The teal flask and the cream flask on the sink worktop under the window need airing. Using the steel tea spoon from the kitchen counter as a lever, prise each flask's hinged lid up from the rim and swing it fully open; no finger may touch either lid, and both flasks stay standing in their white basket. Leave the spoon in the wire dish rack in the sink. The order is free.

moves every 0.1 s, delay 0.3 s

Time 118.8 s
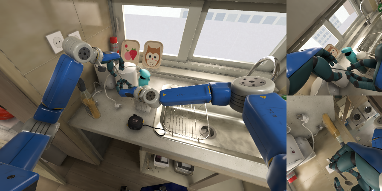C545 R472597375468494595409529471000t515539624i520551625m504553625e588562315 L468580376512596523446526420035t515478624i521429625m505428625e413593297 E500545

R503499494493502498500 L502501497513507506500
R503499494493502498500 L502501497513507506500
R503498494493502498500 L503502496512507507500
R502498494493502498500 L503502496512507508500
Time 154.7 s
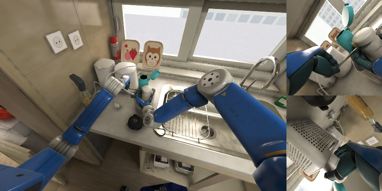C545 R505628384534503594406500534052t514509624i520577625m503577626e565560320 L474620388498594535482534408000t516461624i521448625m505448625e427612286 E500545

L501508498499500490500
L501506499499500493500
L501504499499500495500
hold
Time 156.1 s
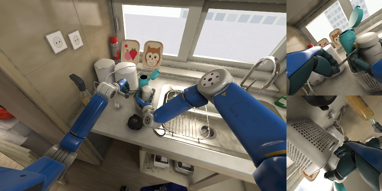C545 R505628384534503594406501534052t515509624i522577625m505577625e565560320 L475626388524591532492535407000t516461624i521448625m505448625e426617280 E500545

L504511498499500488500
L504510498499500490500
L504508498499500493500m499506497
L504505498499500496500
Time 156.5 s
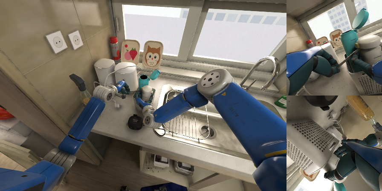C545 R505629384534503594406501534052t515509624i522577625m506577625e565560320 L475629388540587530497533406000t516460624i521448625m505448625e426618277 E500545

hold
Rt504535493 Lm500504498
hold
hold
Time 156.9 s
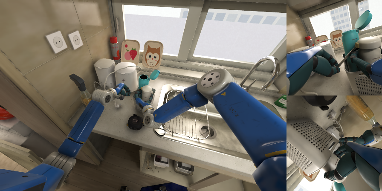C545 R505628384534503594406501534052t515509625i522577625m505577625e565560320 L476632388549582529501532405000t516461624i521447626m504449625e427620275 E500545

hold
L500498499501501502500
L497496500501502505500t502481492
L494493500501502508500
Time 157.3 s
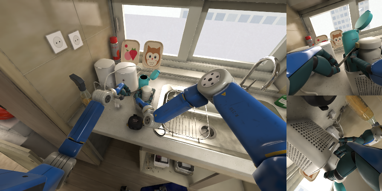C545 R505628384534503594406500534053t516509625i522577625m505577625e565560320 L476632388550582529501532405000t516460624i521447626m504449625e427620275 E500545

Rt502527496i499484497m499491498 L493490500502503510500
Rt501509499i500494499m500497499 L494487500503503513500
Rt500499500i500501500m500501500 L498486500503502515500
Rt500497500i500503500m500503500 L501485500503502516500
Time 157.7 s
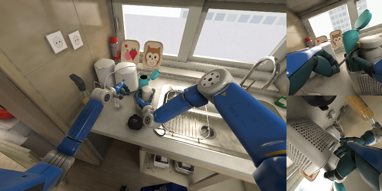C545 R505628384534503594406500534053t516509625i522577625m504577625e565560320 L474630388545585529498533406000t516460624i521447626m504449625e425618276 E500545

Rt500496500i500505500m500505500 L503483499503502517500
Rt500494500i500511500m500511500 L503484499503502518500
Rt499497500i500509500m500508500 L503483499504502518500
Rt499501500i499505500 L503484499504502518500
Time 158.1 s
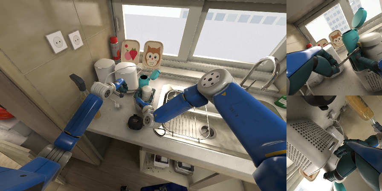C545 R505628384534503594406500534056t516507624i522578626m505578625e566560320 L472626389530590531489535407000t515460624i521447625m504448625e422614280 E500545

L503485499503502518500
L502486499503502516500
L503488499503502513500
Rt500501500 L503492499502501510500
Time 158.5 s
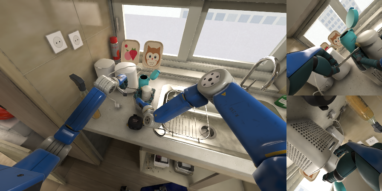C545 R505628384534503594406500534070t515503624i522588626m504588625e565560320 L471618389504593535475535410000t515460624i521447625m504448625e421610286 E500545

L502495499501500506500
L502498499500500503500
hold
hold
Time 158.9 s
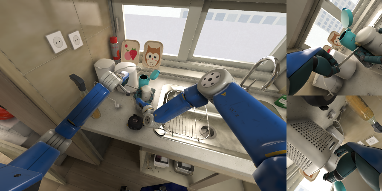C545 R505628384534503594406500534068t515505624i521588626m504588625e565560320 L471612389486591539466533412000t515460624i521447625m504448625e421606290 E500545

hold
R502498499
R502497499t500505500i500496500m500495500
hold
R502499499t500505500i500496500m500495500
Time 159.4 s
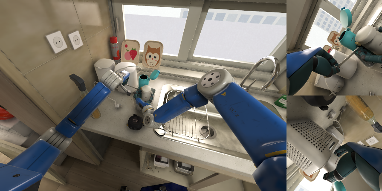C545 R505628384534503594406500534068t515505624i521588626m504588625e565560320 L471612389484591539466532412000t515460624i521447625m504448625e422605291 E500545

Rt499505500i500496500m499500500
Ri500496500
Rt499504500i500496500m500501500
Rt499504500i500501500 Lt502482492
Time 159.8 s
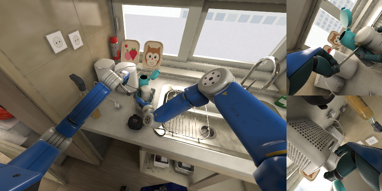C545 R505628384534503594406500534061t516508624i521585626m504585625e566559320 L471612389484591539466532412000t515460624i521447625m504448625e422605291 E500545

Rt499504500
Rt499500500i500499500m500499500
Rt500511499i500490499m500495499
Rt501523496i499481498m500490499
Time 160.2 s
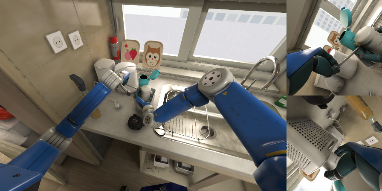C545 R505627384534503594406500534057t516512625i521584626m504585625e566559320 L471612389484591539466532412000t515460624i521447625m504448625e422605291 E500545

Rt502533492i499478496m500488498
Rm500490498
Rt502534492i500477496m500488498
R501500499
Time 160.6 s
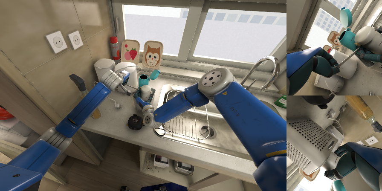C545 R505627384534503594406500534054t516514624i521582625m504583625e566559320 L471612389484591539466532412000t515460623i521448625m504448625e422605291 E500545

hold
Rt501533491i499477496
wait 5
L503499500501499503500
L504499501502498505500
L506500502502498506500
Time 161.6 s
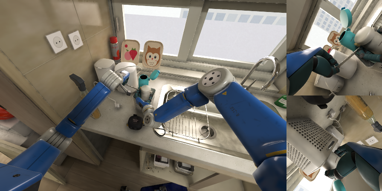C545 R505627384534503594406500534052t516515624i522582625m503582625e566559320 L471612389484591539466532412000t515460623i521448625m504448625e422605291 E500545

L507502501501498505500
L506503500500499501500
L504505499499500497500
L503507498499500494500t503482493m501507497
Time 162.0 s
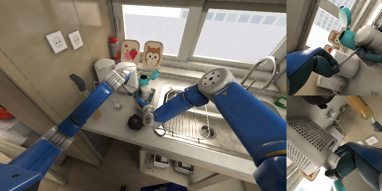C545 R505627384534503594406500534052t516515624i522582625m503582625e566559320 L471611390478589541466532412000t515460623i521448625m504447625e423604293 E500545

L502507498499500492500
L501507499498500491500
L500508499498500492500
L501508499498500492500
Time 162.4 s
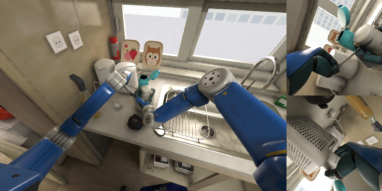C545 R505627384534503594406500534052t516514624i521582625m503582625e566559320 L472613390480589540467532411000t514460623i521448625m504447626e424605292 E500545

L501507499498500491500
L501507499498500491500e488502491
L501507499498500491500
L500509499498501490500
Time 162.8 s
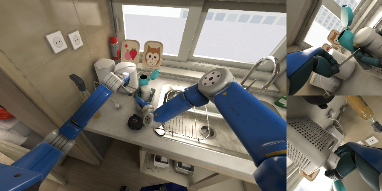C545 R505627384534503594406500534052t516514624i521582625m504582625e566559320 L473616390491592537472533410000t514461624i521448625m504447626e424607290 E500545

L500511498497501489500
L500511498497500488500
L500511499498499488500
L500511500498500488500
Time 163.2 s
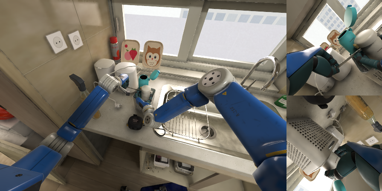C545 R505628384534503594406500534052t516514624i521581625m504582625e566559320 L473619391502594535476534409000t514461624i521448625m504447626e422609287 E500545

L500510500498500490500
L500507499498500493500
L501505498499500496500
L502502499500500498500
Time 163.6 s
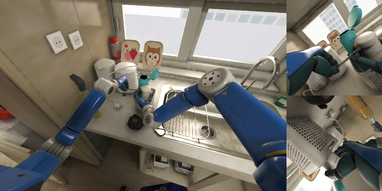C545 R505627384534503594406500534052t516514624i522582625m503582625e566559320 L473624391521593531482535408000t514461624i521448625m504447626e422612284 E500545

L502501499
Lt504482493m500508496
hold
L501500498500500501500
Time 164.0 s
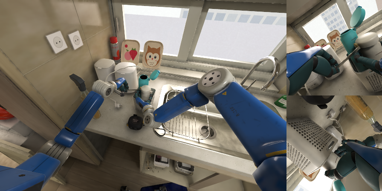C545 R505627384534503594406500534052t516515624i522582625m503582625e566559320 L473626391528591529485534407000t514461624i521448625m504447626e422613282 E500545

Rt501533492m502488498 L502498498501500504500
L502495497501499508500
L502492497502498512500
L502490496503498515500
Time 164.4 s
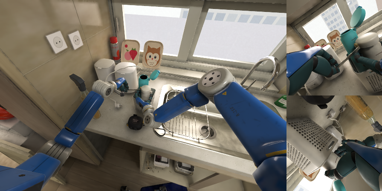C545 R505627384534503594406500534052t516515624i522582625m503582625e566559320 L473626391528591529485534407000t515461624i521448625m503448626e422613282 E500545

L502489496503498516500
L502489496503498516500
L504490497504499515500
L505492497503500513500
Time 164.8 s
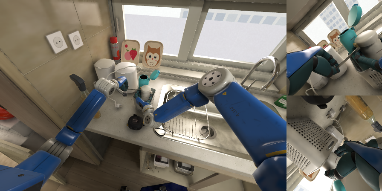C545 R505627384534503594406500534052t516514624i522582625m505582625e566559320 L472623390516593532482534408000t515461624i521448625m503448626e423612284 E500545

L506492498503500512500
L506492498503500512500
L506493498503500512500
L506493498503500512500
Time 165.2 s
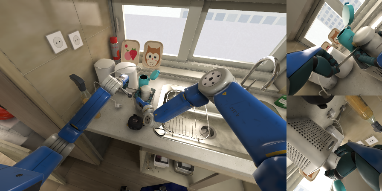C545 R505627384534503594406500534052t516514624i522582625m505582625e566559320 L472618389492593537476534409000t515461624i521448625m503448626e424609288 E500545

L506496498502500508500
L505500498501500504500
L503503498500500499500
L502504499499500495500
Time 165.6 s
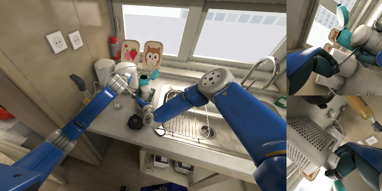C545 R505627384534503594406500534052t516514624i522582625m505582625e566559320 L473615389476588541470533411000t515461624i521448625m503448626e426607291 E500545

L501505499498500493500
L501506499498500492500
L500506499498500493500
L500505499498500494500
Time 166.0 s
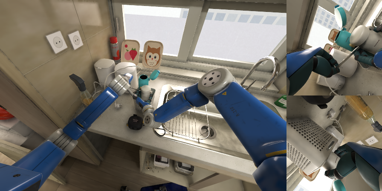C545 R505627384534503594406500534052t516514624i522582625m505582626e566559320 L474615389477588541470534411000t515461624i521448625m503448626e426607291 E500545

L501503499499500496500
L502502499500500497500
hold
hold
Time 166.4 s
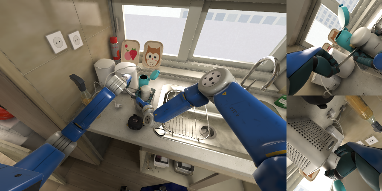C545 R505627384534503594406500534052t516514624i522582625m505582626e566559320 L474617389486591538474534410000t515461624i521448625m503448626e426609289 E500545

hold
L501503499499500498500
L500505499498499495500m501508495
L499508498498497492500
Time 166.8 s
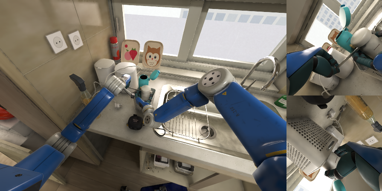C545 R505627384534503594406500534052t516514624i522582625m505582626e566559320 L474618389489592538475534410000t515461624i521448625m503448626e425609288 E500545

L498511497498496490500
L498512497497496488500
L499511496497495488500
L499511495498493489500
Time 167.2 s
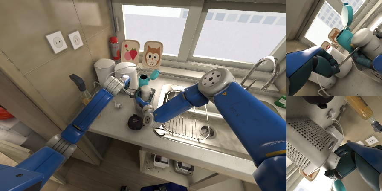C545 R505627384534503594406500534052t516514624i522581625m505582626e566559320 L474620388496593536480534408000t515461624i521448625m503448625e426611287 E500545

L500512494499493489500
L500511495499494490500
L501510495499495491500
L501507496499496494500
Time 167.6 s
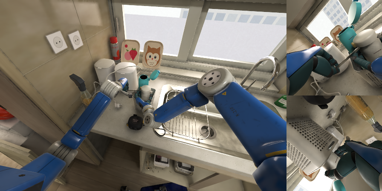C545 R505628384534503594406501534052t516514624i521582625m507583626e566559320 L473624387510594533494534406000t515461624i521448625m503448625e427615283 E500545

Rt503533492i499477496m497488497 L501506496499497497500
hold
hold
L502503499500500500500
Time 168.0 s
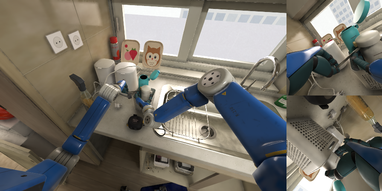C545 R505628384534502594406501534052t515515624i521582625m508582626e565559320 L473627386519593533504533406000t515461624i521448625m503448625e429618278 E500545

hold
hold
L501504497500499499500
L502506496500497498500
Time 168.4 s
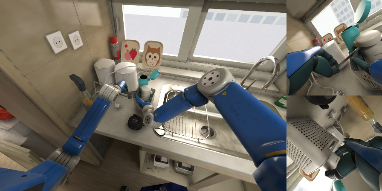C545 R505628384534502594406502534052t516514624i520582625m507582625e565559320 L473627386520592533505532406000t515461624i521448625m503448625e429619278 E500545

L502507495500495496500
L502508494500495495500e496505490
L502509494500494494500e496505489
L502509494500494494500e499505489
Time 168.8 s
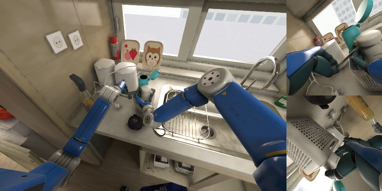C545 R505628384534502594406502534052t516514624i519582625m507582625e565559320 L473628385521592534509532406000t515461624i521448625m503448625e430620276 E500545

L503506496500496496500e499504491
L503503497500498498500
hold
Lt501481493
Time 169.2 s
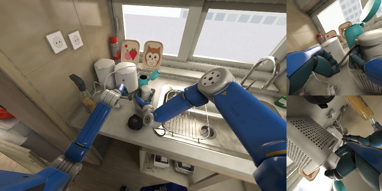C545 R505627384534503594406501534052t517514624i519582625m506582625e565559320 L473631383527590536520531407000t516461624i521448625m503449625e432622273 E500545

hold
hold
L500499499500501502500
L499496500500502505500
L498493501500503508500
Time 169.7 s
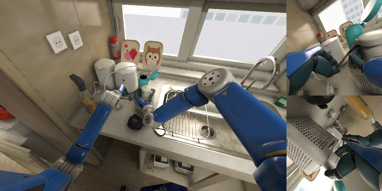C545 R505628384534503594406500534052t517514624i519582625m505582625e565559320 L473631383528589536522531407000t515461624i521448625m503449625e433623272 E500545

L497492502501504510500
R502500499501500500500 L496491503501505511500
L497490505501506511500
R501501498502500500500 L498489506501508512500
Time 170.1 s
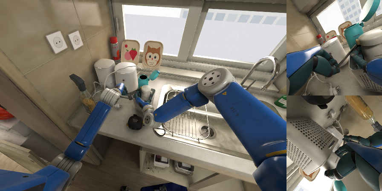C545 R505628384534503594406500534052t517514624i519582625m505582625e565559320 L472629384523591535517532407000t515461624i521448625m503449625e432622274 E500545

R501501498503500499500 L500489507501509514500
R502501499503500499500i502477496m498488497 L500489508501510514500
R502501499503500499500 L501489508501510514500
R502502499503500499500 L502489507501510514500
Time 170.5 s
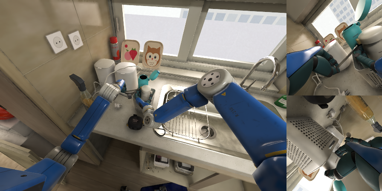C545 R505628384534501594406500534052t517514624i519582625m505582625e565560320 L470625386509593535501535406000t515461624i521448625m503449625e428618279 E500545

R502501499503500499500 L503489506501510513500
R502501499503500499500 L505490506502510513500
R502501498503500499500 L507491505504510513500
L508491505505511513500
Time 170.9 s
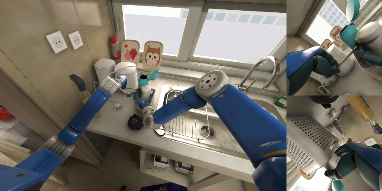C545 R505628384534497594406500534052t517514624i521581625m504582625e564562320 L469620390495593536480534408000t515461624i521448625m503449625e424611286 E500545

R501501499501500500500 L509491505504511512500
L508492505504509511500
Rt501533491i500478496 L507494504503508510500
L506496502502506508500
